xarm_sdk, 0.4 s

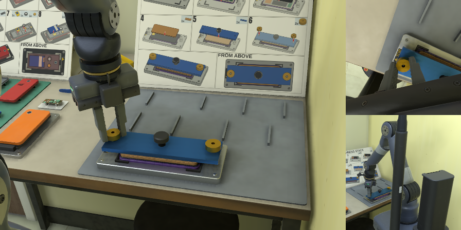R 415 82 53, 0 0 -100, 81 -58 0, 25. Base. Camera -53 -324 458, 73 43 -53, 47 -88 -6
arm.set_servo_cartesian([414.6, 81.9, 53.0, 179.8, 0.2, 54.4])
arm.set_gripper_position(195)
base.move(0.0, 0.0, 0.0)

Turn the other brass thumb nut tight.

arm.set_servo_cartesian([414.6, 81.7, 53.5, 179.9, 0.1, 32.0])
arm.set_gripper_position(0)
base.move(-0.2, -0.1, 0.0)
